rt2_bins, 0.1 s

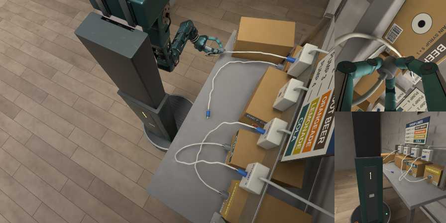R 401 -179 63, 18 -95 -25, 15 -23 96, 27, tips 0 -23 151, 17 10 152, -20 12 151. Base. Camera -337 -364 1028, 23 26 -94, 50 -86 -11

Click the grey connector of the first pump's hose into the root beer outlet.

0 136 127 129 131 123 120 234 128 128 128 128 128 128 128 128 128 128 128 128
